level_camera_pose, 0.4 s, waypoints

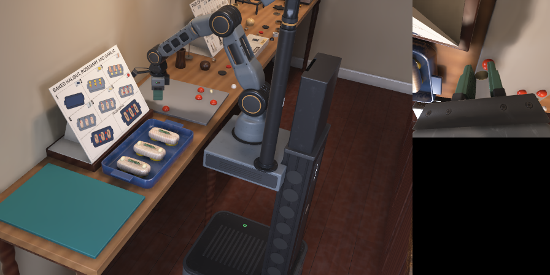R -141 1023 1796, 0 100 0, -8 0 100, 24. Base. Camera 1993, 4 56 83, 100 -6 0
R465756699500600500492500600024 B500500500

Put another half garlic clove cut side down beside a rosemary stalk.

R464756668500600500529500596020
